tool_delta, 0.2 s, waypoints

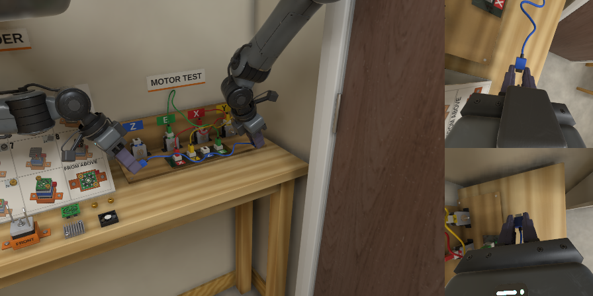R 94 407 879, 30 86 41, 53 20 -82, 19. L -235 388 703, 47 86 18, 59 -15 -79, 19. Base. Camera 479, -1 44 90, 100 2 0

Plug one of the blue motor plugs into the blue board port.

R487472487506465501481 L517481486493526484481 B500500500
